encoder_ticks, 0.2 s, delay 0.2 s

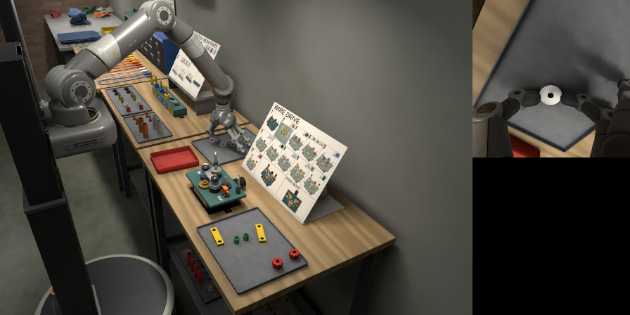R joints -21 60 -13 88 8 40 43, 649 125 17, 1 -1 -100, 60 -80 1, 32, tips 0 -30 158, 30 119 162, 0 25 160, -30 115 166. Torso joints 867. Base. Camera -6 -1231 863, 40 75 -52, 89 -47 1
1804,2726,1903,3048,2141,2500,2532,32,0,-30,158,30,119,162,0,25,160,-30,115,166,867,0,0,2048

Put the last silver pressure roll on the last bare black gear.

1803,2721,1902,3051,2140,2503,2531,17,0,-20,153,30,106,170,0,10,152,-30,109,169,867,0,0,2048
